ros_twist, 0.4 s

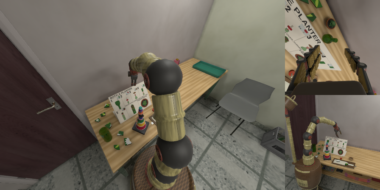R 670 -275 342, 47 -21 -85, 73 -45 52, 68. Base. Camera 39 136 891, 54 -46 -70, -64 -77 0

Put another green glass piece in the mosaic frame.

twist: {linear: {x: 0.230, y: 0.159, z: -0.003}, angular: {x: -0.15, y: 0.00, z: 0.54}}
gripper: {position: 0.068}
cmd_vel: {linear: {x: 0.000, y: 0.000}, angular: {z: 0.000}}
